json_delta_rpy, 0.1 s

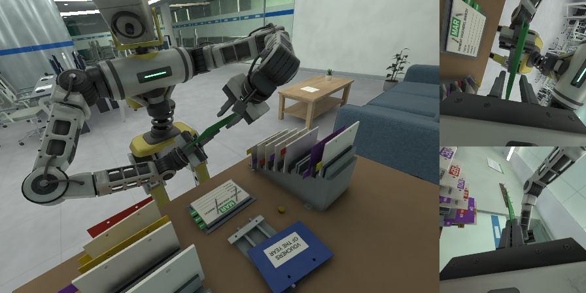R 327 70 257, 31 83 47, -68 -15 72, 1. L 384 76 312, -69 -18 -70, -68 -14 72, 30. Base. Camera 795 -216 544, -71 45 -54, 59 80 -11

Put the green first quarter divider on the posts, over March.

{"right": {"position": {"x": -4.0, "y": -1.0, "z": -3.9}, "rotation": {"roll": -0.3, "pitch": 0.9, "yaw": -0.5}, "grip": 0.00}}
